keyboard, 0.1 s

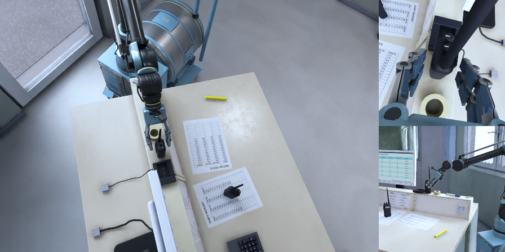R -4 1016 365, 17 76 -63, -97 0 -26, 62. Camera 1983, 11 91 40, 99 -12 0

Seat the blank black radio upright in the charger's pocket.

> f1 s2
